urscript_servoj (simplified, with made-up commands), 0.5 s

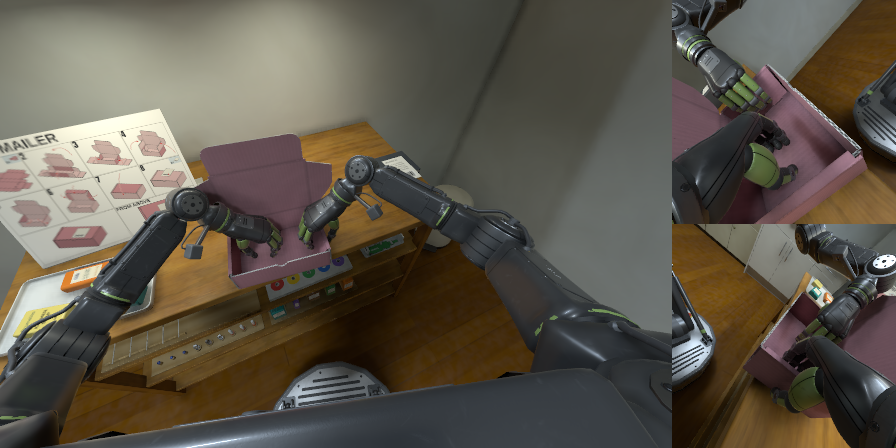R joints 57 22 -63 80 92 -75 -61, 460 -12 833, -1 5 -100, -28 96 5, 34, tips 15 26 124, 21 76 125, 4 73 125, -12 70 122, -28 70 110. L joints 37 36 -37 95 79 -81 -52, 449 144 818, 1 0 -100, -4 100 0, 32, tips 15 -24 124, 21 -70 125, 4 -72 125, -12 -72 121, -27 -74 109. Torso joints 399. Base. Head -7 52. Camera 97 -9 1361, 62 -7 -78, -12 -99 0
right: servoj([0.9968, 0.3927, -1.0934, 1.3936, 1.6036, -1.3142, -1.0568])
right: rq_move(164)
right: set_thumb([0.015, 0.026, 0.124])
right: set_index([0.021, 0.076, 0.125])
right: set_middle([0.004, 0.073, 0.125])
right: set_ring([-0.012, 0.070, 0.122])
right: set_little([-0.028, 0.070, 0.110])
left: servoj([0.6385, 0.6330, -0.6537, 1.6641, 1.3726, -1.4104, -0.9127])
left: rq_move(170)
left: set_thumb([0.015, -0.024, 0.124])
left: set_index([0.021, -0.070, 0.125])
left: set_middle([0.004, -0.072, 0.125])
left: set_ring([-0.012, -0.072, 0.121])
left: set_little([-0.027, -0.074, 0.109])
set_torso([0.399])
set_base([0.000, 0.000, 0.0000])
set_head([-0.1199, 0.8999])

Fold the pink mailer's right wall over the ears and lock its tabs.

right: servoj([0.9981, 0.3872, -1.0690, 1.3540, 1.6556, -1.3447, -1.1259])
right: rq_move(243)
right: set_thumb([0.017, 0.051, 0.116])
right: set_index([0.020, 0.063, 0.123])
right: set_middle([0.004, 0.067, 0.124])
right: set_ring([-0.012, 0.067, 0.121])
right: set_little([-0.028, 0.072, 0.110])
left: servoj([0.7070, 0.6752, -0.6006, 1.7578, 1.4448, -1.4977, -0.7983])
left: rq_move(150)
left: set_thumb([0.016, -0.019, 0.124])
left: set_index([0.021, -0.074, 0.125])
left: set_middle([0.004, -0.075, 0.125])
left: set_ring([-0.012, -0.075, 0.121])
left: set_little([-0.027, -0.077, 0.109])
set_base([0.000, 0.000, 0.0003])
